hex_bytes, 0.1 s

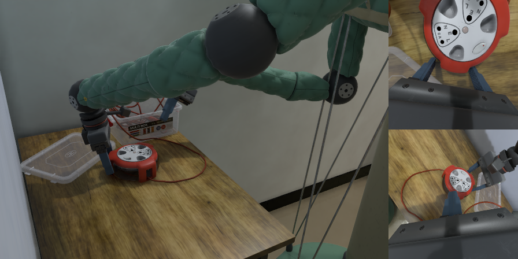R -76 428 960, -37 68 -63, -85 -52 -6, 0. L -227 534 868, 21 98 4, 18 0 -98, 81. Camera 1326, 1 44 90, 100 -3 0

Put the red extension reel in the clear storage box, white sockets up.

800800800800800800FFF800800800802807800A09
